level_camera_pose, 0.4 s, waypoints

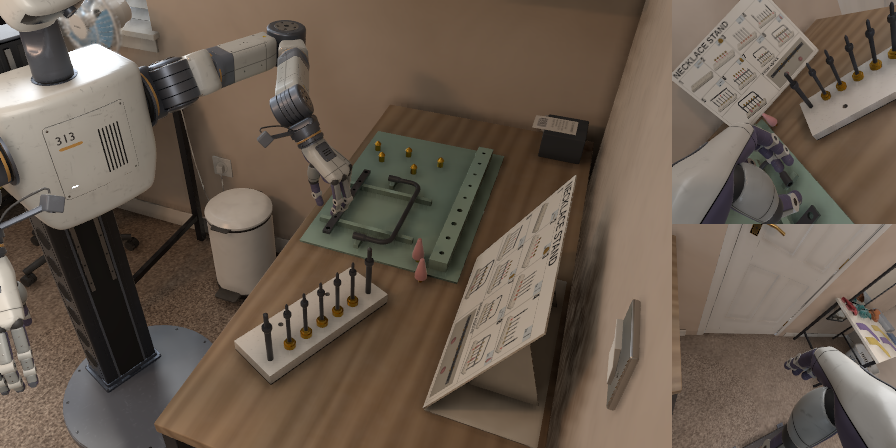R -436 655 547, 0 100 0, 39 0 -92, 96, tips 15 -12 123, 21 106 124, 4 106 125, -13 107 122, -28 104 102. L -21 773 1038, 1 100 -1, -77 2 64, 30, tips 15 -24 124, 24 -69 126, 6 -69 126, -10 -40 66, -21 -39 60. Base. Camera 897, 0 62 78, 100 1 0
R391664387500600500539500408096t500500500i500500500m500500500r500500500l500500500 L495693510501600499423502564030t500500500i500500500m500500500r500500500l500500500 B500500500

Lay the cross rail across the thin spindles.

L506706547500600500408500539030r500500499
